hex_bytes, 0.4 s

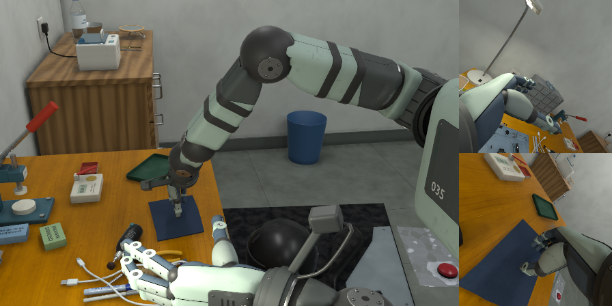R -123 598 941, -1 100 2, -24 -2 97, 37, tips 13 14 105, 18 62 105, 3 63 105, -10 66 102. L -55 294 406, -45 -3 89, 89 -4 45, 81, tips 13 10 103, 18 -89 104, 3 -89 105, -11 -90 102. Camera 628, 0 44 90, 100 0 0

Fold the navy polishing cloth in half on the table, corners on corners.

7F882286982880B7F58077FF81A804800800800800800800800800800800802805800800800000800800800800800800800800800800800800
